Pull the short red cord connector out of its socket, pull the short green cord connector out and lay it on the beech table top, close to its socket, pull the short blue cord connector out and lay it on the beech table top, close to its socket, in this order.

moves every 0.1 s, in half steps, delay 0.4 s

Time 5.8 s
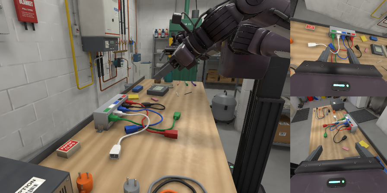C518 R542527507462552423411501545110e628523592 L514526385438565543536475590049e629508345

L466532588486498486500
L466530588484498485500
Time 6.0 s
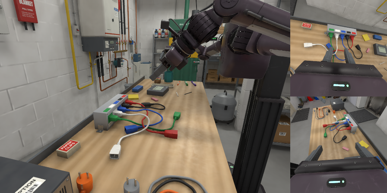C518 R542527507462552423411501545110e628522592 L510530394441571538534479592037e619505343

L466532588484496487500
L465532590485496488500
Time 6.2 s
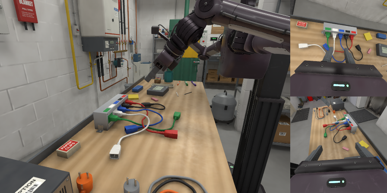C518 R542527507462552423411501545110e628522592 L507533402444575534533482593037e607501341

R504498501 L466532588485498488500
L468536582485498488500e388482585
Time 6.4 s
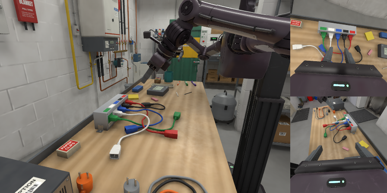C518 R542527507462552423411501545110e628522592 L503537411448580530531485594037e592498342

L471544575487498489500e410472583
L472548560490498494500e437468568
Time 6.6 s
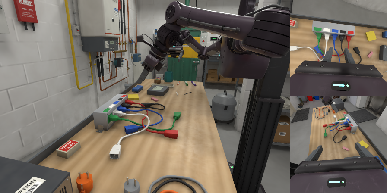C518 R542527507462552423411501545110e629522592 L498541423453585523529490595037e576496347

L476556544493500495500e454480557
L480560529495500496500e466500545
